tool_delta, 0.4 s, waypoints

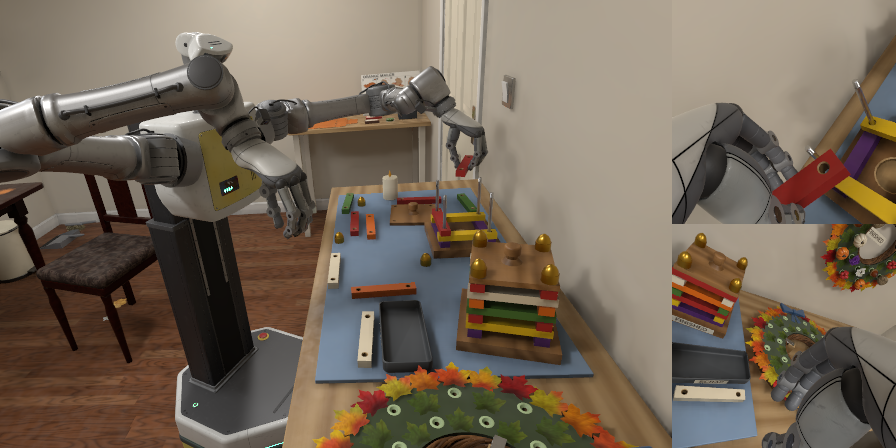R -105 298 668, 0 100 -1, 78 0 -62, 30, tips 15 27 134, 25 73 135, 7 74 135, -11 74 132. L 320 368 1128, 0 100 0, -88 0 47, 19, tips 15 -31 134, 25 -66 135, 6 -66 135, -11 -65 131. Base. Camera 558, -3 42 91, 100 8 0

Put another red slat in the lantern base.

R499500500500500500499t500500500i500499500 L597422476501500452485t501479494i498511497m500506498r500504499 B500500500
